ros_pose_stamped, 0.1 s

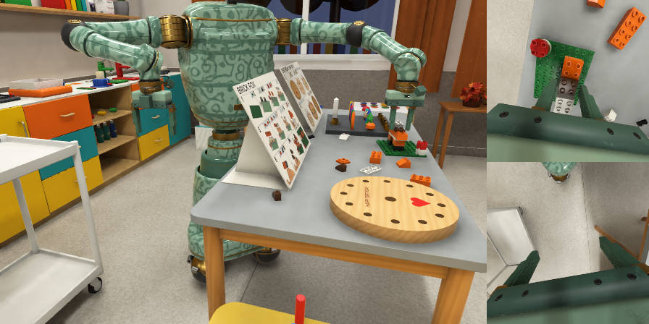R 334 -388 851, -1 0 -100, 68 74 0, 110. L 620 375 827, 0 0 -100, -61 -80 0, 41. Base. Camera 1338 -593 1110, -83 43 -35, 46 89 -1
right_pose: {position: {x: 0.3343, y: -0.3876, z: 0.8514}, orientation: {x: -0.364, y: -0.932, z: 0.000, w: 0.004}}
right_gripper: {position: 0.1100}
left_pose: {position: {x: 0.6196, y: 0.3754, z: 0.8265}, orientation: {x: 0.947, y: -0.320, z: -0.001, w: 0.000}}
left_gripper: {position: 0.0406}
base: {forward: 0.0000, left: 0.0000, turn_left: 0.000}

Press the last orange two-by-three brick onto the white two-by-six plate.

right_pose: {position: {x: 0.3340, y: -0.3875, z: 0.8516}, orientation: {x: -0.364, y: -0.932, z: 0.000, w: 0.004}}
left_pose: {position: {x: 0.6178, y: 0.3782, z: 0.8500}, orientation: {x: 0.959, y: -0.283, z: -0.001, w: 0.001}}
base: {forward: -0.0001, left: 0.0001, turn_left: 0.000}
